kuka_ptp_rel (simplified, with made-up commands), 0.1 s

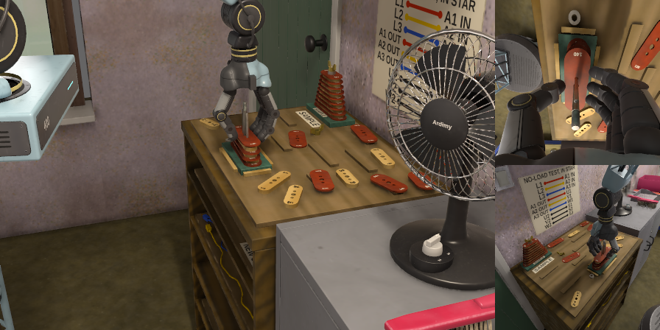R joints -50 43 -15 115 24 25 3, 530 361 88, 1 0 -100, 97 24 1, 39, tips 0 -35 175, 30 28 178, 0 28 178, -30 28 178. Torso joints 645. Camera 443 -1026 642, 6 90 -42, 100 -7 -1

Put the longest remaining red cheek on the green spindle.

PTP_REL {A1 0.11, A2 0.20, A3 0.08, A4 -0.16, A5 0.02, A6 -0.04, A7 -0.04}
GRIP(24.5)
